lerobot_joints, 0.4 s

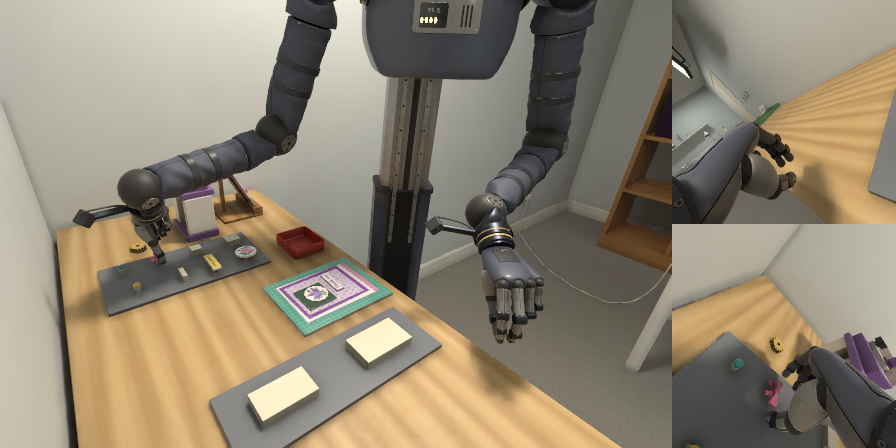R joints -6 17 41 77 -21 -99 96, 169 -597 41, -13 11 -98, -80 -60 4, 35, tips 15 13 125, 15 81 126, 6 44 74, -10 40 66, -22 40 59. L joints -8 14 -42 94 119 42 -103, 444 72 74, 48 1 -88, -88 4 -48, 13, tips 15 -33 125, 24 -60 126, 6 -60 125, -10 -41 66, -21 -39 60. Torso joints 897. Base. Camera 883 -200 477, -89 1 -45, 0 100 2
{"right_j1.pos": -6.4, "right_j2.pos": 16.6, "right_j3.pos": 41.2, "right_j4.pos": 77.3, "right_j5.pos": -20.6, "right_j6.pos": -99.5, "right_j7.pos": 96.2, "right_grip.pos": 36, "right_thumb_x.pos": 14.7, "right_thumb_y.pos": 12.6, "right_thumb_z.pos": 124.8, "right_index_x.pos": 15.2, "right_index_y.pos": 80.9, "right_index_z.pos": 125.6, "right_middle_x.pos": 6.2, "right_middle_y.pos": 43.8, "right_middle_z.pos": 74.0, "right_ring_x.pos": -9.8, "right_ring_y.pos": 40.3, "right_ring_z.pos": 65.7, "right_little_x.pos": -21.6, "right_little_y.pos": 39.5, "right_little_z.pos": 59.1, "left_j1.pos": -8.2, "left_j2.pos": 14.0, "left_j3.pos": -42.2, "left_j4.pos": 94.5, "left_j5.pos": 119.2, "left_j6.pos": 42.1, "left_j7.pos": -102.7, "left_grip.pos": 13, "left_thumb_x.pos": 14.8, "left_thumb_y.pos": -32.7, "left_thumb_z.pos": 124.8, "left_index_x.pos": 23.9, "left_index_y.pos": -60.3, "left_index_z.pos": 125.6, "left_middle_x.pos": 6.0, "left_middle_y.pos": -60.4, "left_middle_z.pos": 125.3, "left_ring_x.pos": -10.0, "left_ring_y.pos": -40.6, "left_ring_z.pos": 66.5, "left_little_x.pos": -21.4, "left_little_y.pos": -39.5, "left_little_z.pos": 59.7, "t1.pos": 896.5, "forward.pos": 0.0, "left.pos": 0.0, "turn_left.pos": 0.0}

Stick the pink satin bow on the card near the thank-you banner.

{"right_j1.pos": -5.9, "right_j2.pos": 16.5, "right_j3.pos": 41.0, "right_j4.pos": 75.7, "right_j5.pos": -20.8, "right_j6.pos": -98.2, "right_j7.pos": 96.8, "right_grip.pos": 36, "right_thumb_x.pos": 14.7, "right_thumb_y.pos": 12.7, "right_thumb_z.pos": 124.8, "right_index_x.pos": 15.2, "right_index_y.pos": 81.1, "right_index_z.pos": 125.6, "right_middle_x.pos": 6.2, "right_middle_y.pos": 43.8, "right_middle_z.pos": 74.1, "right_ring_x.pos": -9.8, "right_ring_y.pos": 40.4, "right_ring_z.pos": 65.8, "right_little_x.pos": -21.3, "right_little_y.pos": 39.5, "right_little_z.pos": 59.4, "left_j1.pos": -8.2, "left_j2.pos": 14.0, "left_j3.pos": -42.2, "left_j4.pos": 94.5, "left_j5.pos": 119.2, "left_j6.pos": 42.1, "left_j7.pos": -102.7, "left_grip.pos": 13, "left_thumb_x.pos": 14.7, "left_thumb_y.pos": -32.0, "left_thumb_z.pos": 124.7, "left_index_x.pos": 23.8, "left_index_y.pos": -60.3, "left_index_z.pos": 125.6, "left_middle_x.pos": 6.0, "left_middle_y.pos": -60.6, "left_middle_z.pos": 125.3, "left_ring_x.pos": -10.0, "left_ring_y.pos": -40.6, "left_ring_z.pos": 66.5, "left_little_x.pos": -21.2, "left_little_y.pos": -39.5, "left_little_z.pos": 59.8, "t1.pos": 896.5, "forward.pos": 0.0, "left.pos": 0.0, "turn_left.pos": 0.0}
